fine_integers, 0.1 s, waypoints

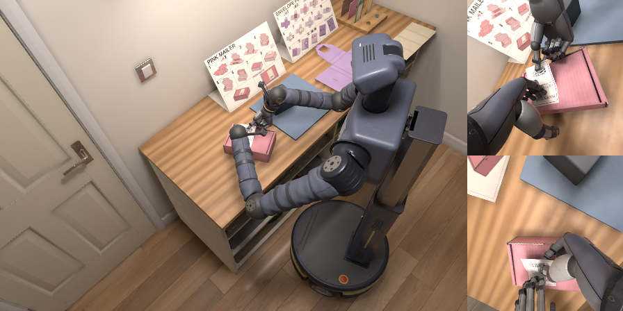R 544 -87 921, 55 69 -48, -14 -49 -86, 0, tips 15 40 124, 17 55 125, 6 45 63, -10 43 55, -22 42 51. L 527 16 906, -4 10 -99, -48 87 10, 71, tips 15 -4 124, 21 -90 125, 4 -90 125, -13 -91 121, -27 -92 108. Base. Camera 29 816 2184, 33 -47 -82, -89 -45 -11
54438,-8734,92102,-20508,4982,-5287,0,1538,3992,12374,1665,5521,12469,640,4513,6256,-1029,4309,5546,-2230,4210,5061,52742,1622,90552,7801,-30234,-1617,7115,1495,-361,12426,2110,-9002,12534,391,-8951,12482,-1253,-9098,12124,-2726,-9216,10782,0,0,0

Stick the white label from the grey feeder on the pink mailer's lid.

54490,-8871,92087,-20514,4992,-5267,495,1538,3192,12374,1565,6321,12469,640,4413,6756,-1029,4109,5946,-2130,4010,5361,52636,1825,89881,7782,-30124,-1866,7183,1491,-363,12429,2114,-9035,12539,389,-9024,12559,-1250,-9115,12124,-2736,-9195,10782,1,0,3
